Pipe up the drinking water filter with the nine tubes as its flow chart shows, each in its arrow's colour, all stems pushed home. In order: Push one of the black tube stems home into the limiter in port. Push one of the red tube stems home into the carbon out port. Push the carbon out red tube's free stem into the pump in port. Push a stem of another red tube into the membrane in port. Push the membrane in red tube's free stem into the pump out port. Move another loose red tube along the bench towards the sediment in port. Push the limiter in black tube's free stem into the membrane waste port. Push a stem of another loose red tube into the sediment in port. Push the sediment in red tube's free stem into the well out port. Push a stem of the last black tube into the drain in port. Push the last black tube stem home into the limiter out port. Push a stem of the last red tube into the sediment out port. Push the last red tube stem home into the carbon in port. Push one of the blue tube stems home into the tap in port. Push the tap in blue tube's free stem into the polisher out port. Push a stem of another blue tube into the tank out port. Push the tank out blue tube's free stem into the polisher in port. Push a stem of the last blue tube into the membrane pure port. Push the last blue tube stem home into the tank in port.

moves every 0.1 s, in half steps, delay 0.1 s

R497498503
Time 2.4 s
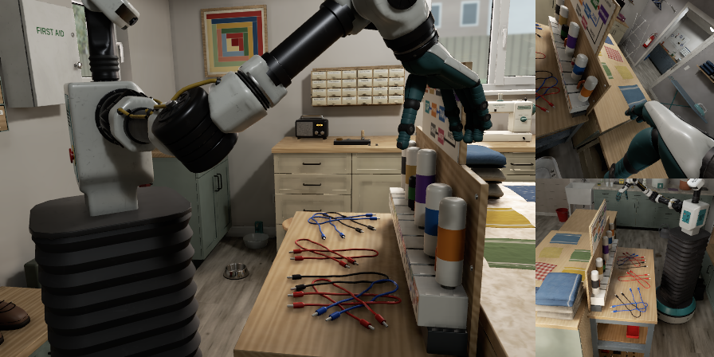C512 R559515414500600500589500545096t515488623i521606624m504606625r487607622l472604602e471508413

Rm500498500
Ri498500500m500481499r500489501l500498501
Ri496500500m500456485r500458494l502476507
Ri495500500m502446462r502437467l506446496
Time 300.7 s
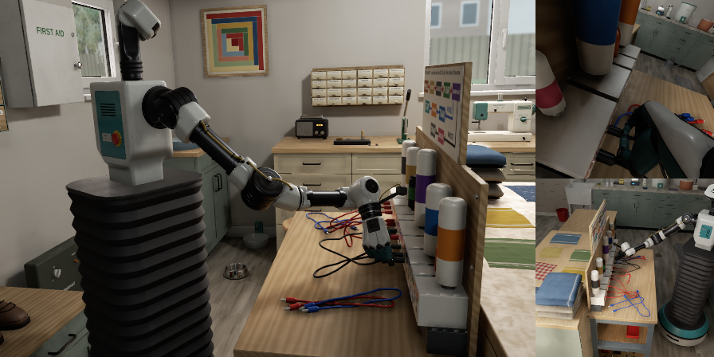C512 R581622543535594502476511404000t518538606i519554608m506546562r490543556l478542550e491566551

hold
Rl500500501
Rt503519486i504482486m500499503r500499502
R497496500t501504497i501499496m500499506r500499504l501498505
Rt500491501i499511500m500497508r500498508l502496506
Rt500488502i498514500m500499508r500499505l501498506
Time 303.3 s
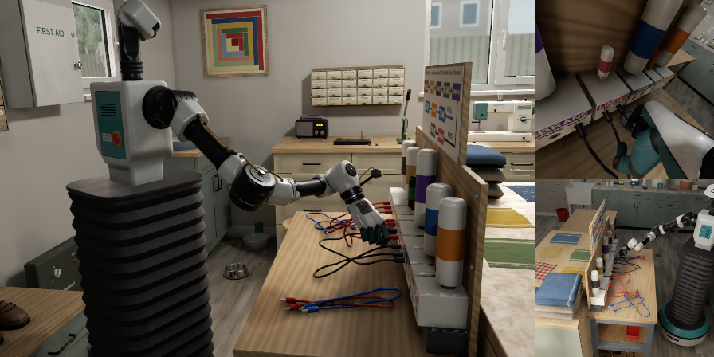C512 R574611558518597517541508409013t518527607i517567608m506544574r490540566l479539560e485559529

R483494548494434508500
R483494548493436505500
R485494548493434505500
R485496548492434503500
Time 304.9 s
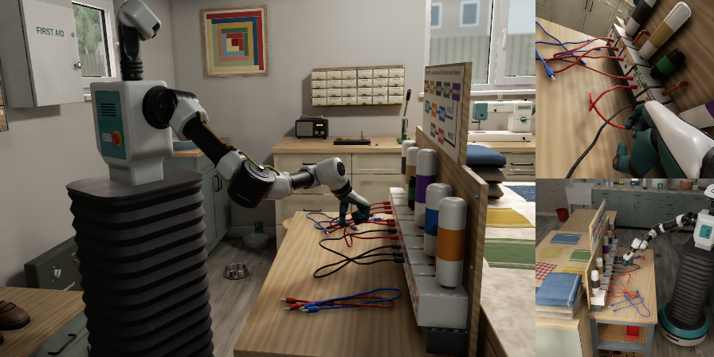C512 R562611593497600497583504556013t518527607i517567608m506544574r490540566l479539560e485555524

R484496550494434492500
R484498550495434490500
R484498550497432492500
R484498550498432490500
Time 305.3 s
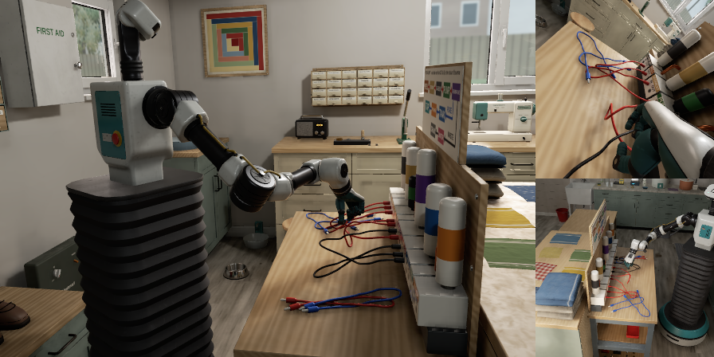C512 R560611602505600494552503585013t518527607i517567608m506544574r490540566l479539560e486560530

R484498550498434490500
R484498550501434490500
R483498551501434490500
R484498550502436491500
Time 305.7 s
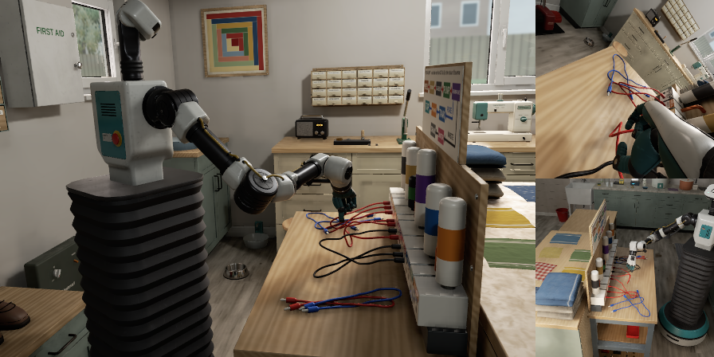C512 R557611612513599497511501599013t518527607i517567608m506544574r490540566l479539560e487564539

R485498545502440491500
R486498541504446493500
R488498532502456494500
R489498525501464496500
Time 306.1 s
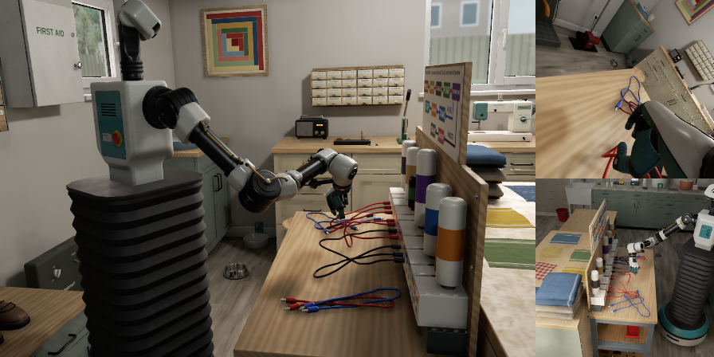C512 R555611621518598505473500596013t518527607i517567608m506544574r490540566l479539560e490567549

R493496515500478497500
hold
hold
hold
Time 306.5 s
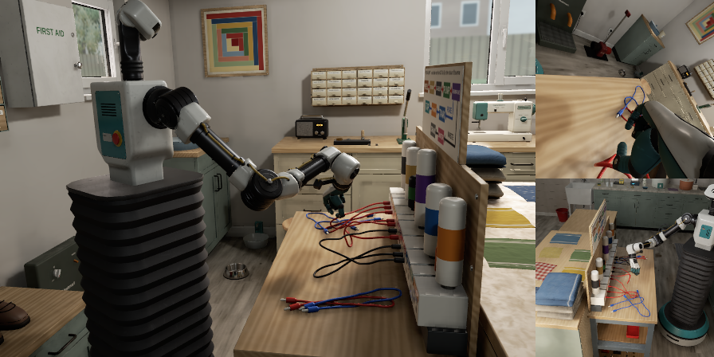C512 R554611623519598508461500592013t518527607i517567608m506544574r490540566l479539560e491568555

hold
hold
hold
R497496497
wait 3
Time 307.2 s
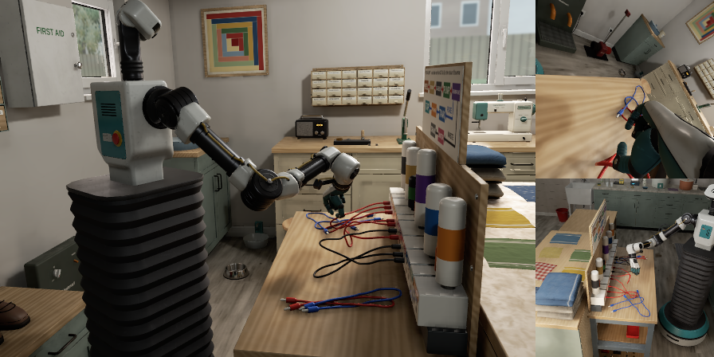C512 R554611623519598508461500592013t518527607i517567608m506544574r490540566l479539560e491568555

B500499499
B499495490
B497488473
B495481454
B493475441
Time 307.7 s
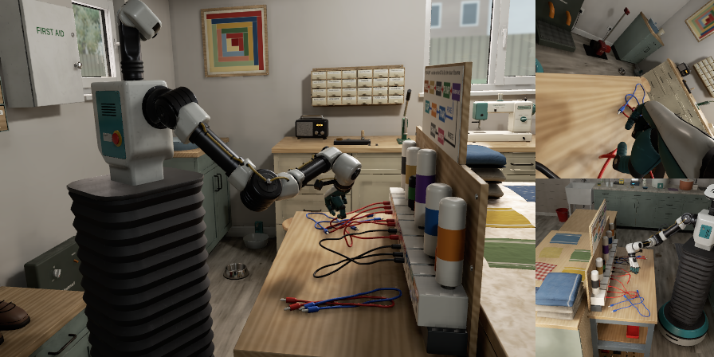C512 R556611617519598507464501593013t518527607i517567608m506544574r490540566l479539560e491567550

B492472436
B493474440
B495479451
B496487468
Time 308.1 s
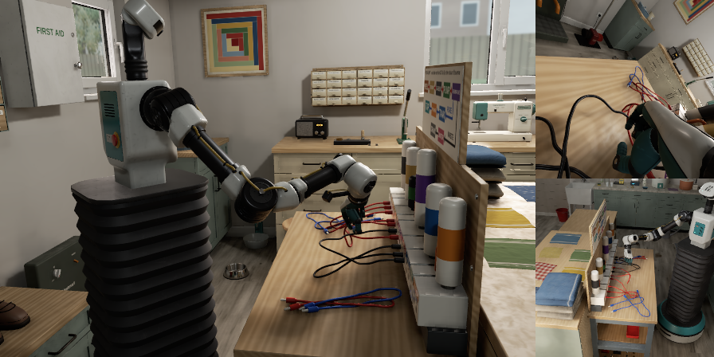C512 R563612579520598504481500598013t518527607i517567608m506544574r490540566l479539560e487567525

B498494485
B500494485
B501487470
B501479452
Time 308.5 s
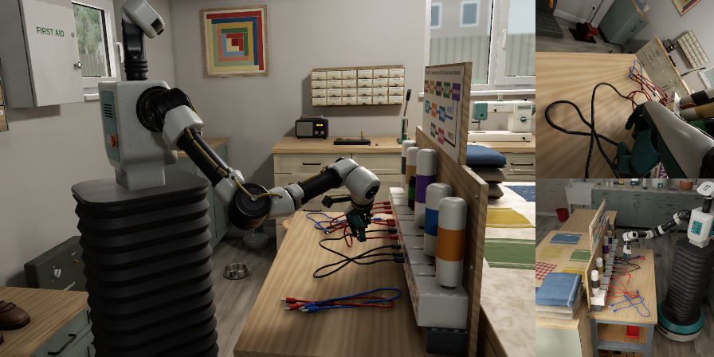C512 R563611565521598502487500599013t518527607i517567608m506544574r490540566l479539560e484568516

B500473441
B500471438
B500473441
B500480455
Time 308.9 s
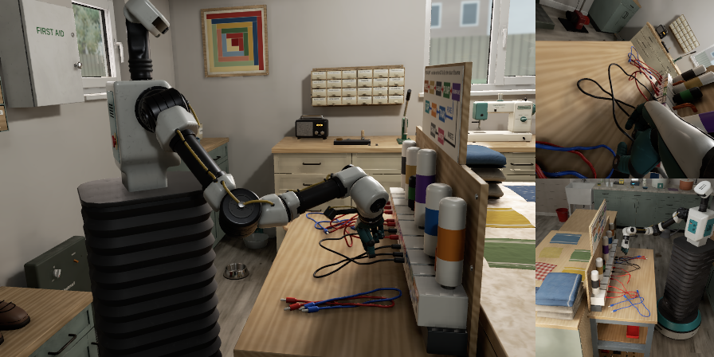C512 R564612532520598499503500600013t518527607i517567608m506544574r490540566l479539560e478567496

B500488472
hold
hold
hold
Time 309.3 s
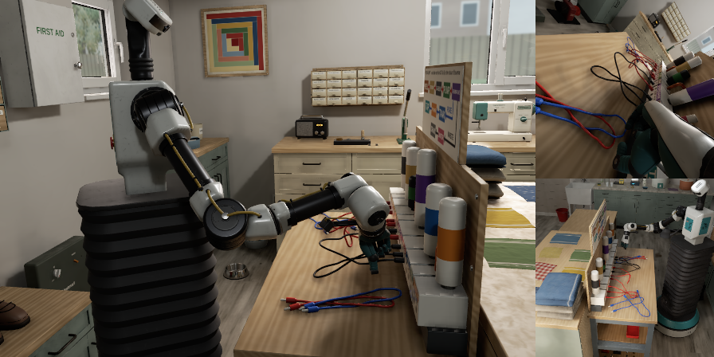C512 R561611512520598497512500599013t518527607i517567608m506544574r490540566l479539560e472568485

hold
hold
hold
hold
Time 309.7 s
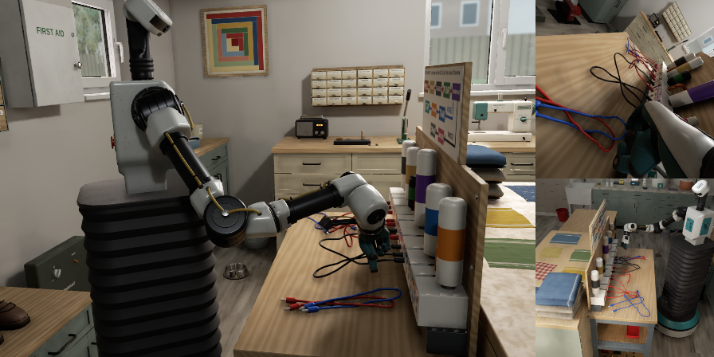C512 R562611514520598497512500599013t518527607i517567608m506544574r490540566l479539560e473567486

hold
hold
hold
hold
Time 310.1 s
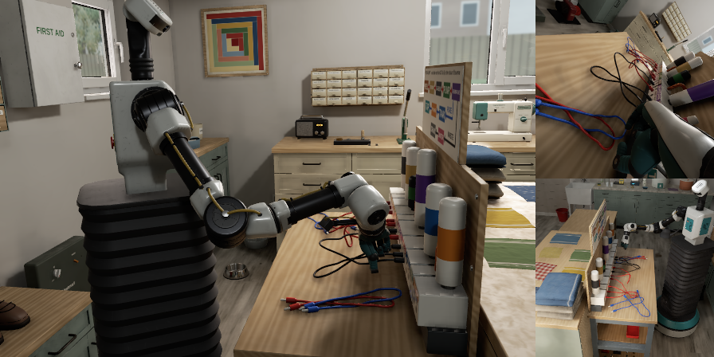C512 R562611513520598497512500599013t518527607i517567608m506544574r490540566l479539560e473567485

R496520499
R493546499
R492566501500502500500
R492566501
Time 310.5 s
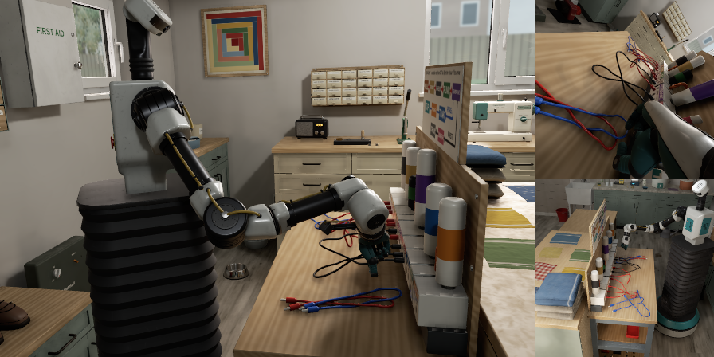C512 R561615513520598497512500599013t518527607i517567608m506544574r490540566l479539560e472569486

R493556499
R493542499
R496522499
hold
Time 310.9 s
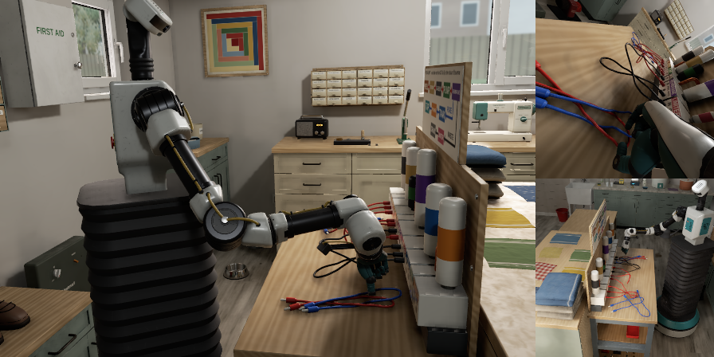C512 R560627513520598497513500599013t518527607i517567608m506544574r490540566l479539560e471572490

hold
hold
hold
R503504503502500507500t500503500i500497500
R509514502501500514500t500504498i501494497m500500499r500500499l500500499
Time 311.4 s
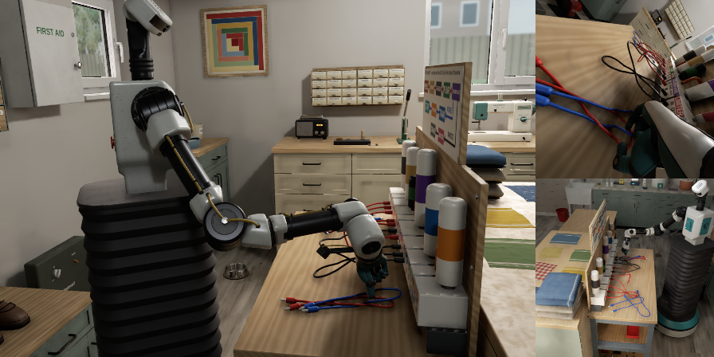C512 R560628513520598497513500599013t518527607i517567608m506544574r490540566l479539560e471572490

R517526504503500521500t500502500i500498500m500500501r500500501l501500500
R520532504503500524500t500506497i501493497m500500499r500500499l500500499
R517532504503500521500t500500501i500501501m500500501r500500501l501500500
R513530503501500514500
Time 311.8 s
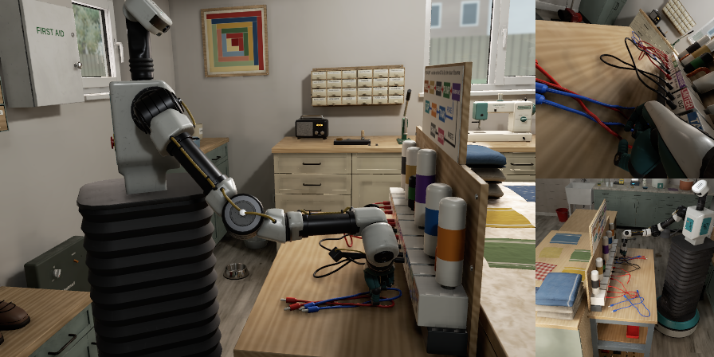C512 R563634513507600500513499599004t518533605i518560606m506543574r490540565l479539559e481569499

R510526501499500510500l500500501
R507518501
R500506503t500499500e558440531
Re530466515
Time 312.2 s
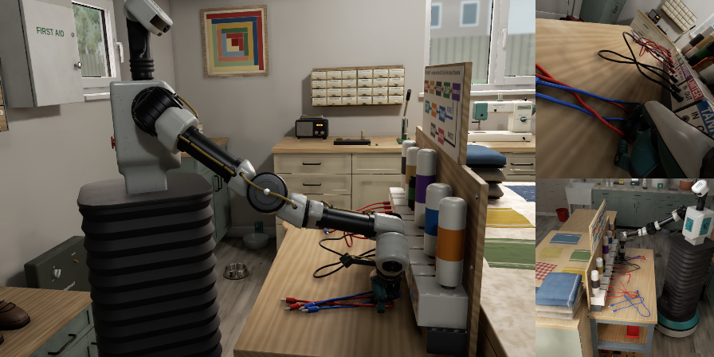C512 R566639513501600500513500599008t518531607i518563607m506543575r490540566l479539560e495558509

R493496502500500500500
hold
Ri499501501
Rt500502500i500498501
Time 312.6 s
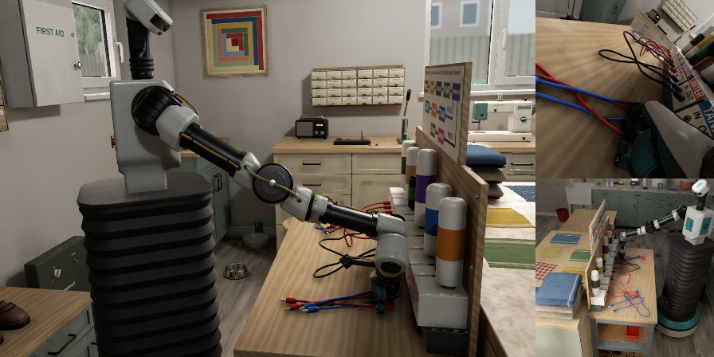C512 R565639513501600500513500599008t518530606i518564607m506543575r490540566l478539560e499553511

Rt500505500i500496500e494510495
R496492502i501495500e487520491
Ri501495500e487520491
Rt500502500i501495500
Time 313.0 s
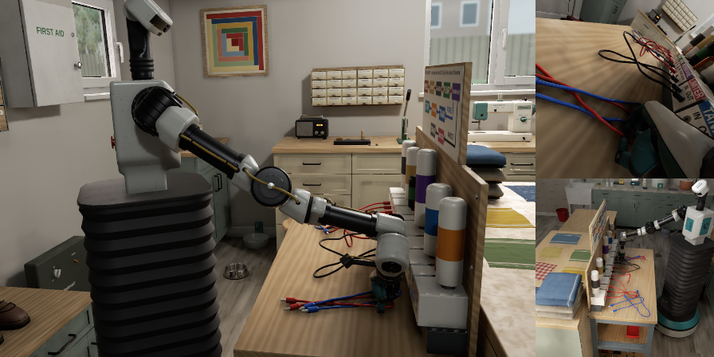C512 R566639514500600500512500599002t518534606i518560608m506543575r490540566l479539560e498555510

Ri500495500
Rt500497500i500494500
Ri501494499
Ri501494499
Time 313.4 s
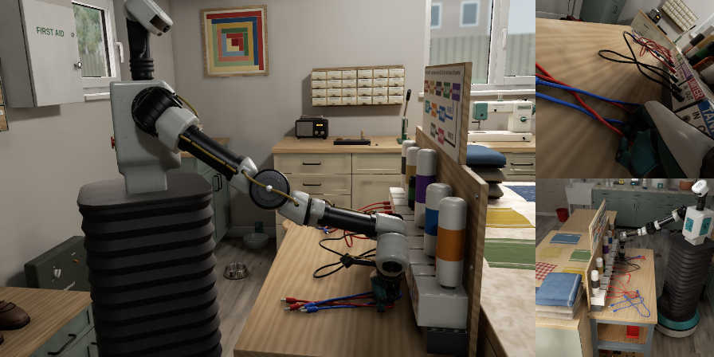C512 R566639513500600500512500599000t518534607i519554609m506543575r490540566l478539560e497556510

Ri501495498
Rt500502500i500498499
R492488501t501514494i502489492m500500498r500500498l500500498
R486476501t503523486i505481484m500500497r500500497l501500497
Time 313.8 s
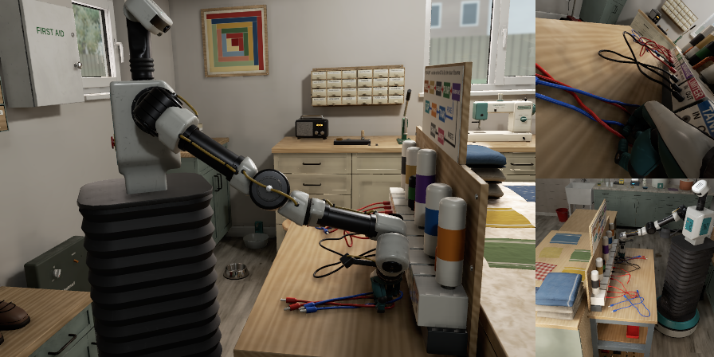C512 R566639513500600500512500599000t518533606i519551608m506543574r490540566l478539560e497556510

R480466502t504527480i506476477m500500497r500500497
R476448503t504527481m500500497r500500497l501501497
R472430505i506476478m500500497r500500497
R472412505m500500497r500500497l501500498
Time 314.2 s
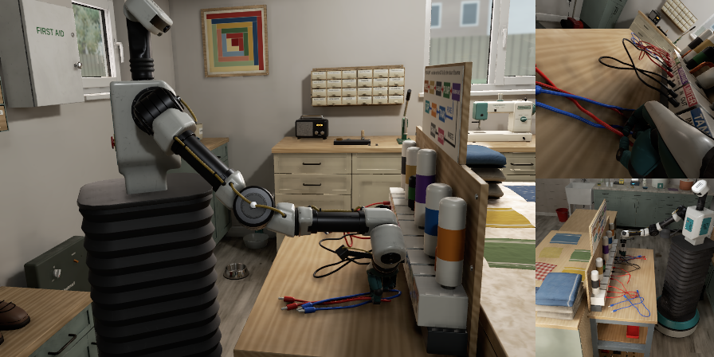C512 R562632513500600500513500599000t517537606i519551608m506543570r490540562l479540556e487565503

R469398505500498500500t504527481i506475477m500500497r500500497l500500498
R472390505m500500497l500500498
R475386505t505527480m500500497r500501497l500500498
R478388505i507474476m500500497l500501498
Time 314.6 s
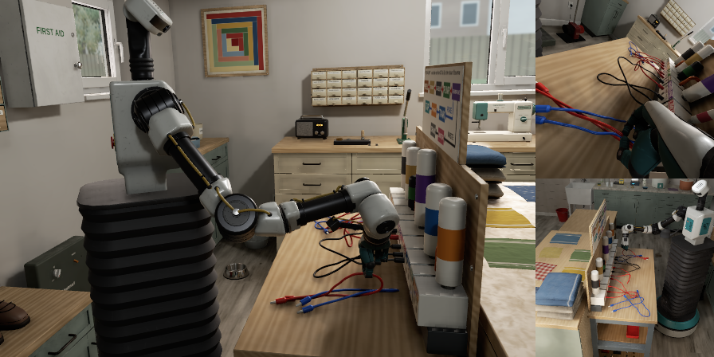C512 R557614514501600500512500599000t517537606i519551608m507544567r490540559l479540553e478567492

R480388504m500500497
R482386503m500501498r500501499l500501499
R485386503l500501499
R486386504m500501499r500501499
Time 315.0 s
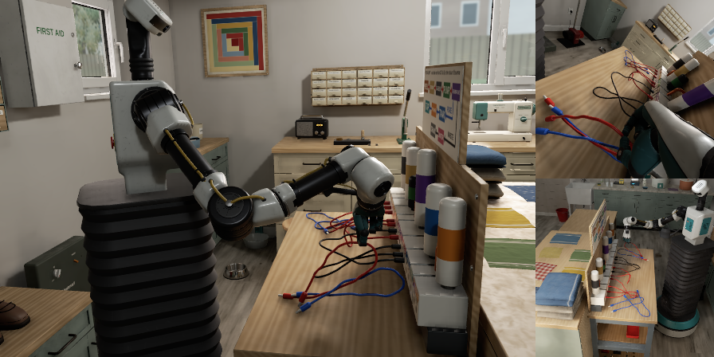C512 R554593514501600500512500599000t517537606i519551608m507544563r490541557l478541552e476561481

R486388504r499501499
R486388504r499501499
R487388502r500501499
R489390504
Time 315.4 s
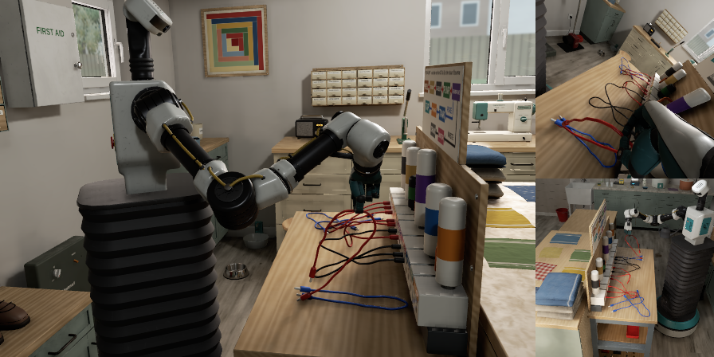C512 R551572514501600500512500599000t517537606i519551608m507545562r490542556l478542551e478552475

R492392503
R492404503
R492414503
R493432502
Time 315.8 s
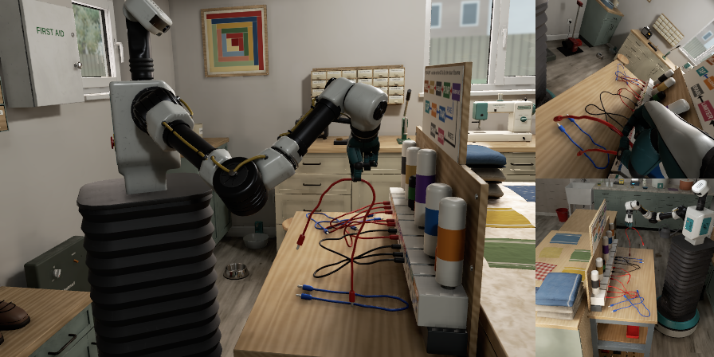C512 R550553515501600500512500599000t517537606i519551608m507545562r490543556l478541551e483544473

R496446502
R496464502
hold
hold
